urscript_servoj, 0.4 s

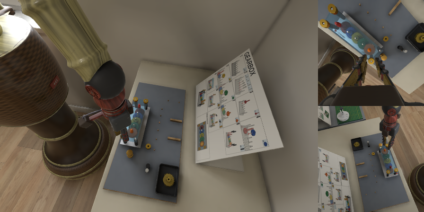R joints 22 27 40 86 0 26 -60, 544 -203 96, 0 0 -100, 62 -79 0, 28. Torso joints 351. Base. Camera 661 -419 606, 0 57 -82, 99 8 6
servoj([0.3786, 0.4799, 0.7003, 1.4977, 0.0036, 0.4613, -1.0494])
rq_move(202)
set_torso([0.351])
set_base([0.000, 0.000, 0.0000])

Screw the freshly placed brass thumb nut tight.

servoj([0.3780, 0.4827, 0.6990, 1.4949, -0.0019, 0.4651, -1.9985])
rq_move(201)
set_base([0.000, 0.000, -0.0001])
